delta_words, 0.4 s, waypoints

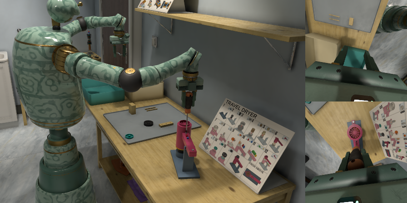R 176 478 1159, 1 100 0, 98 -1 18, 33. L -199 402 1759, 0 100 -1, -89 0 -46, 50. Base. Camera 792, 1 38 93, 100 -3 0

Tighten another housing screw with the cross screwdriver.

R right 4 down 5 near 2 cw 55 close 10 L right 1 B500500500
